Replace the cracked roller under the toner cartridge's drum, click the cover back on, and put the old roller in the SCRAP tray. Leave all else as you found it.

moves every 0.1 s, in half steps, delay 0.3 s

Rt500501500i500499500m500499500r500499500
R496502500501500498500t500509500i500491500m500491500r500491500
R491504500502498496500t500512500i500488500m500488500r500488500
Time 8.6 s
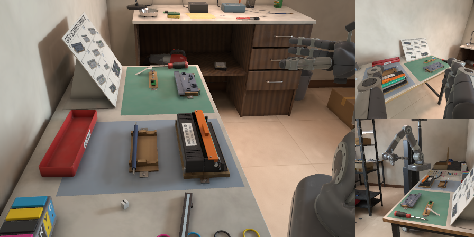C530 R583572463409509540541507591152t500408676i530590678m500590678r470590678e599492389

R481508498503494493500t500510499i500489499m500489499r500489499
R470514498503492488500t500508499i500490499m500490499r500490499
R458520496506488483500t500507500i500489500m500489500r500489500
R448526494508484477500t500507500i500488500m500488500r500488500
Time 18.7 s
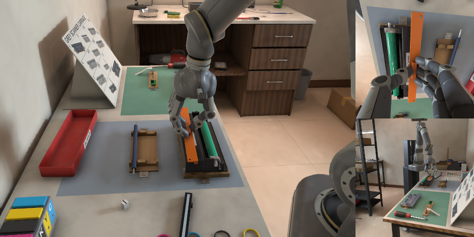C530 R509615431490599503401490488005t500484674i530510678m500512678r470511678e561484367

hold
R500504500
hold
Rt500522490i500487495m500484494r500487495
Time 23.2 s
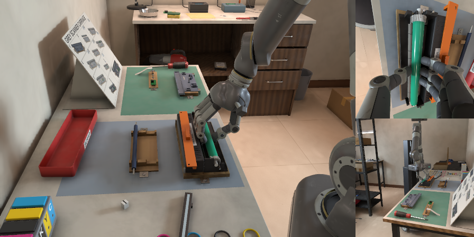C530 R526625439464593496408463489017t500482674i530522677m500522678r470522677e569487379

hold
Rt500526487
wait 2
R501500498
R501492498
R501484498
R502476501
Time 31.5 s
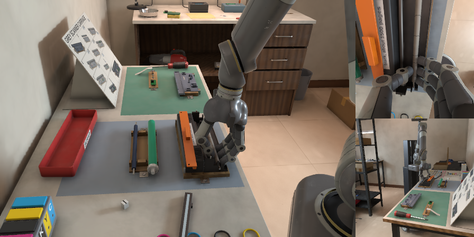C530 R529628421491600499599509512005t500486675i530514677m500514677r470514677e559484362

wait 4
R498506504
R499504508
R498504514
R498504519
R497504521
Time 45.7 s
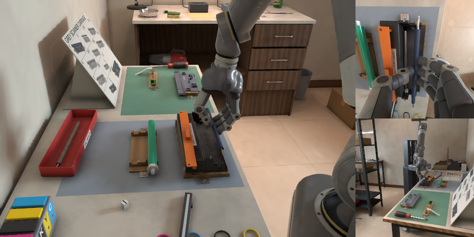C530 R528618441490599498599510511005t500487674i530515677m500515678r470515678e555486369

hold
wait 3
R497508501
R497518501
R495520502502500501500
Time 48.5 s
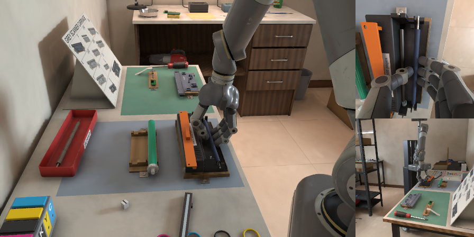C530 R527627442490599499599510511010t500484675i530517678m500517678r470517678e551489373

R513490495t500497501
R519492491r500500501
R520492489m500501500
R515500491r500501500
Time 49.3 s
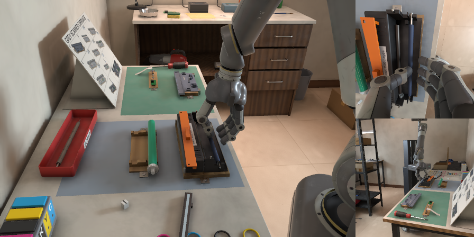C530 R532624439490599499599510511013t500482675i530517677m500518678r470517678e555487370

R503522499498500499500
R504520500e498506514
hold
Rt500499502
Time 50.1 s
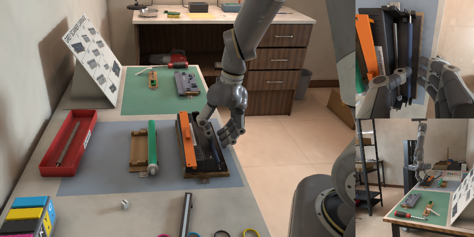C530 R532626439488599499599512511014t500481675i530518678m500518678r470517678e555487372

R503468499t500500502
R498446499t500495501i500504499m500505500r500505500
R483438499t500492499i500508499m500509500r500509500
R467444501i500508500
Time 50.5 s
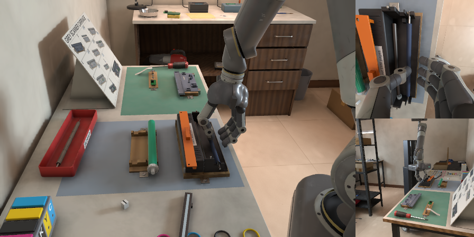C530 R532623439489599499599511511015t500479677i530518678m500518678r470517678e557486370

R436464500
R410482501
R394496503
R387502502
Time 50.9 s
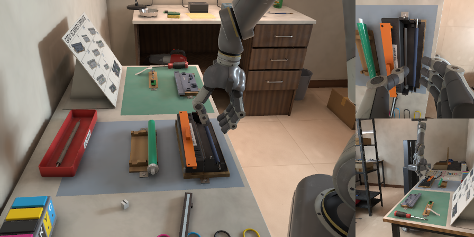C530 R525611439489599499599511511031t500472676i530526678m500526678r470526678e559484365

R391508499
R397514500
R412522500
R429528501
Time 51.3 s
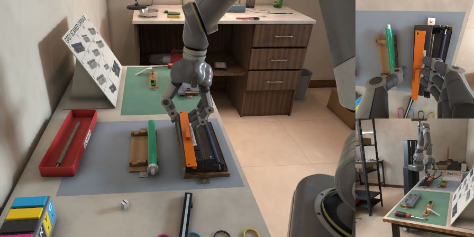C530 R501611440490600498599510511032t500471676i530526678m500527678r470526678e547489367

R453524501
R473516501
R489508500
hold
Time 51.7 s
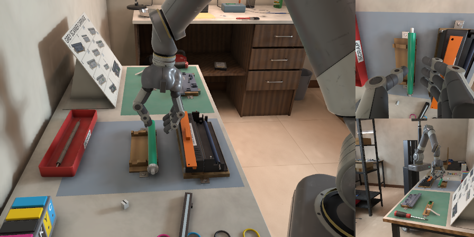C530 R485616440490600498599510511032t500471676i530526678m500527678r470526678e537495370

R500500500
hold
hold
hold
hold
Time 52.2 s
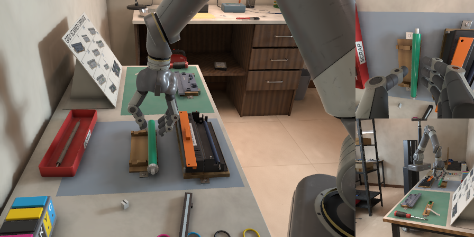C530 R483618440490599499599510511032t500471676i530526678m500527678r470526678e536496371

R501510498500502500500
R500520496
R498528495
R498532495
R499530497
R498522499
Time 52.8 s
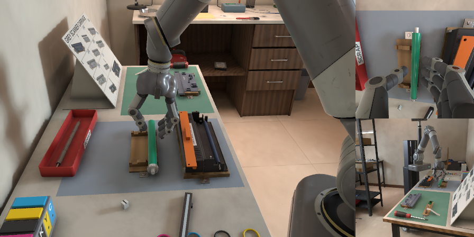C530 R483621439490599499599510510032t500471676i530526678m500527678r470526678e534497371

R500518500
R500514500
R500508500
hold
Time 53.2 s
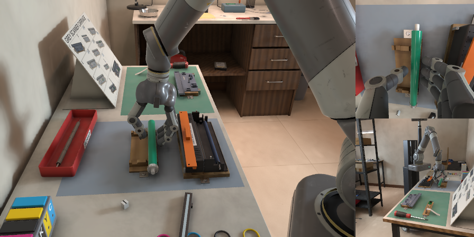C530 R483627439490599499599510510032t500471676i530526678m500527678r470526678e532499373

hold
Rt500504500i500496500m500496500r500496500
Ri500495500r500495500
Rt500504500i500495500m500496500
Rt500504500i500495500m500496500r500495500
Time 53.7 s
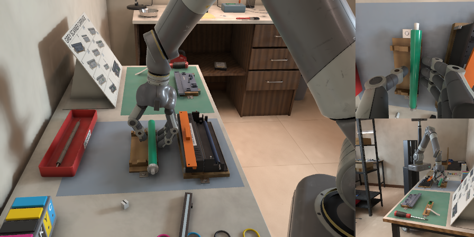C530 R483628439490599499599510510032t500471676i530526678m500527678r470526678e532499373

Rt500504500i500495500m500496500r500495500
Rt500504500i500495500m500496500r500495500
Rt500499500i500500499m500496500r500501500
Ri500501500m500495501
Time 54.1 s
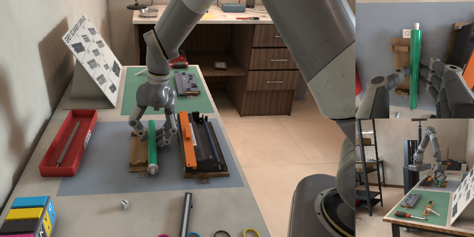C530 R483628439490599499599510510023t500476676i530521678m500522678r470521678e532499373

Rt500507497i500495498m500498499r500496498
Rt500521492i500488496m500492496r500488496
Rt500532486i500483494m500486494r500482494
Rt500533483i500482493m500484493r500482493
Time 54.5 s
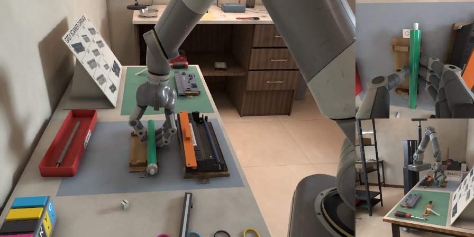C530 R483628439490599499599510510020t500475676i530519678m500518679r470520678e532499373

Rt500532484m500484493
hold
Rr500482493
hold
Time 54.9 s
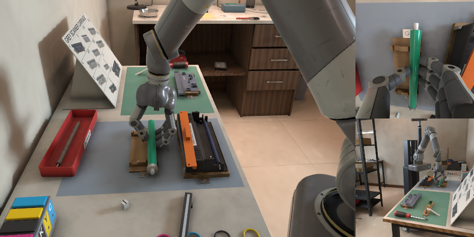C530 R483628439490599499599510510016t500478675i530518678m500518678r470518678e532499373

hold
R500490500
R500480500
R504468500
R511458500
R521442503
R531434505499500502500
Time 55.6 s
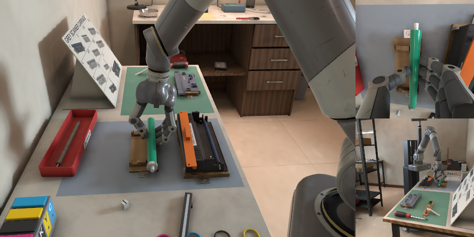C530 R483624439490599499599511510016t500478675i530518678m500518678r470518678e533497372

R553444508499500506500
R575460509500498511500
R591478512498498514500
R599494514497500516500
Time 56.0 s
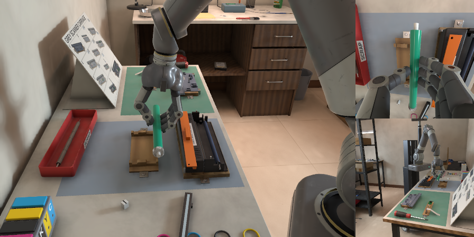C530 R490611440487599499599513510016t500478675i530518678m500518678r470518678e543491368

R603502515497500516500
R599504514497500516500
R583516511496500514500
R562528508498500510500
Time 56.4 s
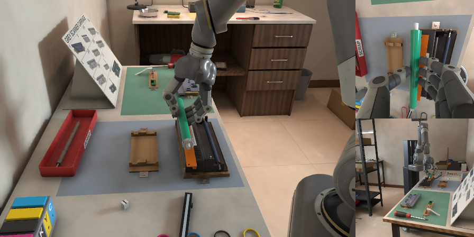C530 R511609442475597498596525511016t500478675i530518678m500518678r470518678e557486368

R535532505
R514526502
R504514500
hold
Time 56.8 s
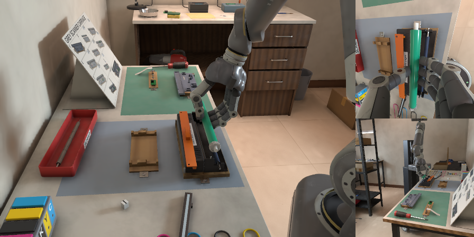C530 R525614444467594497594533510016t500478675i530518678m500518678r470518678e561485371

R500500500
hold
hold
hold
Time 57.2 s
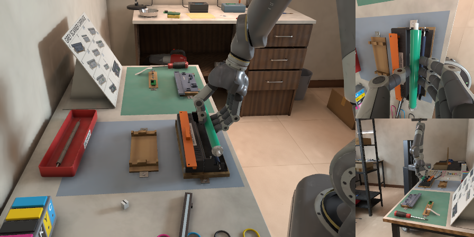C530 R526616444468595497594532511016t500478675i530518678m500518678r470518678e561486372

hold
R499504502
R501510503
R501514503499500502500
R499514502
R499514502
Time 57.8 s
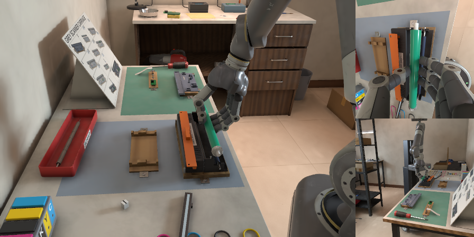C530 R526616444468595497594532511016t500478675i530518678m500518678r470518678e560486373

R498512499
R499508497
R499504497
R496504498
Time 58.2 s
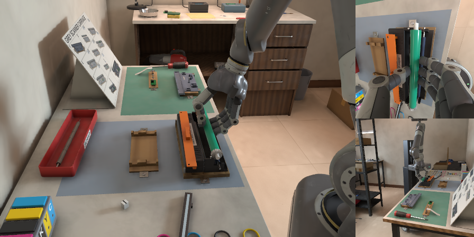C530 R525620445467594496594533510016t500478675i530518678m500518678r470518678e559488375

R494506499
R496510500
R497512501
R498514499
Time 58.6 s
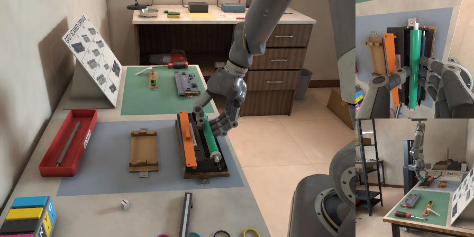C530 R525621444467594496594533510016t500478675i530518678m500518678r470518678e558488376

R498512499
hold
R498506499
hold
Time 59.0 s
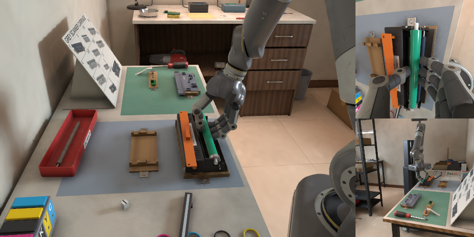C530 R525623445467594496594533510016t500478675i530517677m500518677r470518677e558489377

hold
Rt500516494i500491497m500492497r500491497
Rt500501500i500499500m500499500r500499500
Rt500499500i500501500m500501500r500501500
Rt500498500i500503500m500503500r500503500
Rt500498500i500503500m500503500r500503500
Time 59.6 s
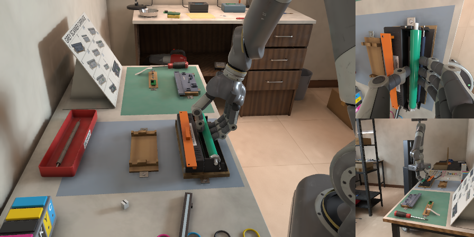C530 R525623445467594497594533510017t500478675i530517677m500518677r470518677e557489377

Rt500498500m500502500
R496506498t500497500i500502500m500502500r500502500
hold
Rt500496501r500502501
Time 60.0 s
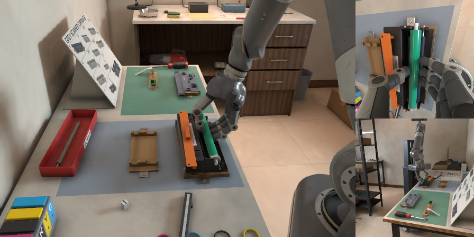C530 R525623445467594497594533510020t500477675i530520677m500520677r470520677e558489377

Rt500496501i500502501r500502501
R498504499t500495501
Ri500500501r500503501
R500504500t500495501
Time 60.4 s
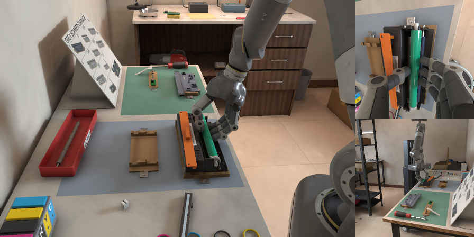C530 R525624445467594497594533510022t500477675i530521677m500522677r470520677e558489378

Ri500499499r500500501
R498496499r500499500
R498484499t500496502
R496466498
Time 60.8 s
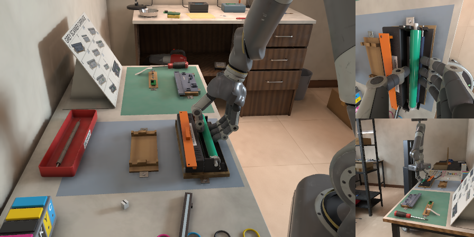C530 R525624445467594496594533510023t500475675i530521678m500522677r470523677e558489378

R496448498501500498500t500498501i500501501r500501500
R487444494501500492500t500504500i500497501m500497501r500496500
R471450487501500483500t500506500
R455464482502500477500i500496500m500496500
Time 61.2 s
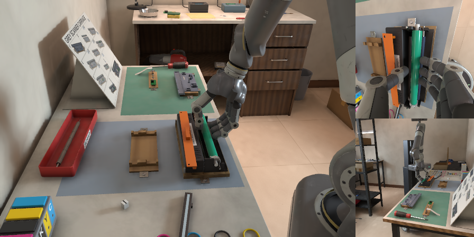C530 R525619444467594497594533510027t500472676i530521677m500522677r470522678e560487373

R448476479503500473500t500506500i500497500m500496500r500497500
R446482478503498473500t500501499i500499500m500499500r500501500
R450486480502498475500t500507497i500497499m500497499r500497499
R459490484503500479500t500503500i500499500m500499500r500499500
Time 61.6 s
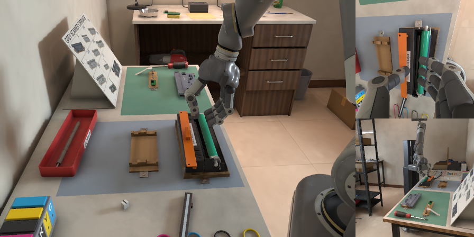C530 R518609442480598498597520511018t500477676i530518678m500518678r470518678e558485366

R473492488502500486500t500506498i500497499m500497499r500498499
R485496493500500491500t500511496i500495498m500495498r500495498
R495500498t500499501i500501501m500501501r500500501
Rt500501500i500499500m500500501r500500501
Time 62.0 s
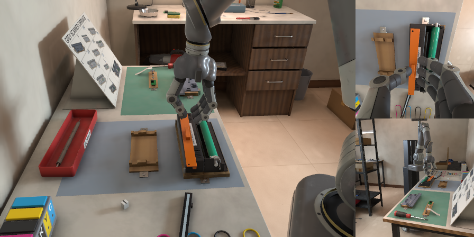C530 R509606438497600500599503511011t500482675i530516678m500516678r470517677e551486363

Rt500495503i500503502m500503502r500502502
Ri500502501
Rm500501500
Ri500501500
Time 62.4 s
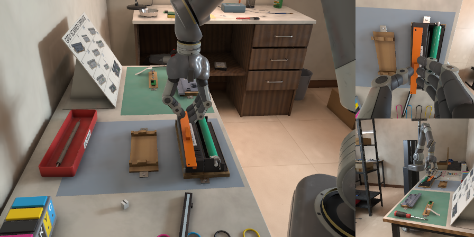C530 R508606437500600500599500511007t500485674i530514677m500515678r470516678e550487363

Rt500499500
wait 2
R500504496502500496500
R500508489502500495500
R501514483506502492500e499500493
R503518477508504488500
R503520477506502487500
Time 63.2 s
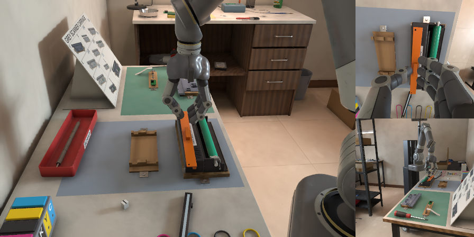C530 R508607436501600500599499511011t500482676i530516678m500516678r470516678e549487363

R501520483505502489500
R501520492
R500520496
R501520498501500498500
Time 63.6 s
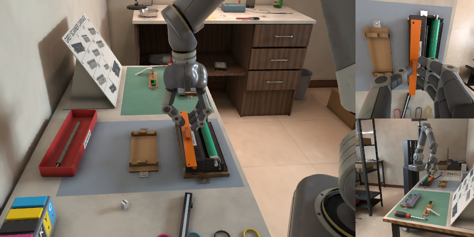C530 R508610433508600504599491509011t500482676i530516678m500516678r470516678e548487361

R500518500
R499516502500500500500
R499514502
R500510500
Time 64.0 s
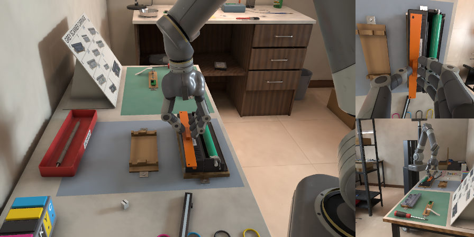C530 R509615431512599506599488509011t500482676i530516678m500516678r470516678e545488361

hold
hold
Rt500499501i500495500m500496500r500495500
Rm500495500r500494500
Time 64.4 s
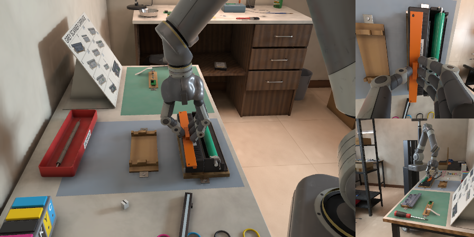C530 R508617431512599506599488509010t500482675i530516678m500516678r470516678e544489362

Ri500494500m500498500
Ri500494499m500501499r500493499
R500504500t500501500i500498499m500498499r500497499
Rt500513495i500493497m500491497r500492497
